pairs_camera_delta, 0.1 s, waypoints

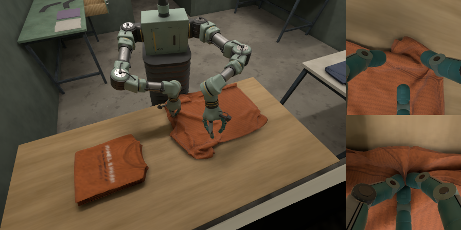R 7 -3 1097, 2 61 79, 15 -79 60, 2, tips 0 -6 148, 9 6 149, -8 5 149. L 205 85 835, 17 85 49, -39 52 -76, 48, tips 0 32 147, 28 -16 146, -28 -16 146. Base. Camera 893, -2 -61 -79

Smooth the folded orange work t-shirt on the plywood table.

R: position x=-11 y=-11 z=-17 rotation rx=+1.4 ry=+3.6 rz=-2.1 grip=+46 thumb thumb_x=+0 thumb_y=+33 thumb_z=-24 index index_x=-40 index_y=-23 index_z=-38 middle middle_x=+37 middle_y=-22 middle_z=-37 | L: position x=+0 y=-1 z=+0 rotation rx=+0.3 ry=-0.2 rz=+0.1 grip=-1 thumb thumb_x=+0 thumb_y=+0 thumb_z=+0 index index_x=+1 index_y=+0 index_z=+0 middle middle_x=+0 middle_y=+0 middle_z=+0 | base forward=+0 left=+0 turn_left=+0.0
